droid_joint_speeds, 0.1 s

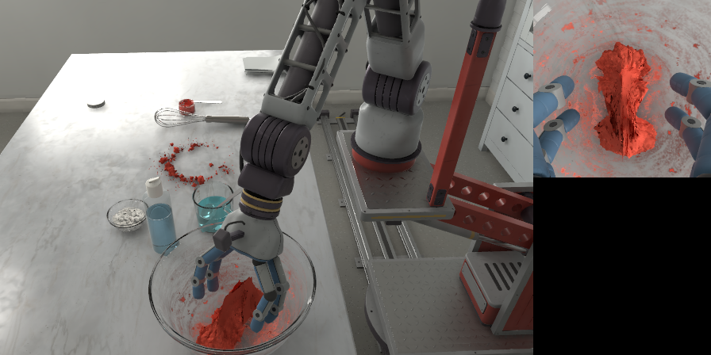R joints -55 28 107 -1 18 90, 652 520 67, 26 36 -89, 81 -58 0, 89, tips 18 -52 147, 18 53 147, -18 52 147, -18 -53 146. Torso joints 412. Base. Camera 622 968 645, -3 -79 -61, -100 4 0

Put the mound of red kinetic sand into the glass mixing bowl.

[-0.01, -0.09, 0.02, -0.01, 0.07, 0.01, 0.29, 0.000, 0.000, 0.000, 0.000, 0.000, 0.000, 0.000, 0.000, 0.000, 0.000, 0.000, 0.000, 0.000, 0.000, 0.000, 0.00]
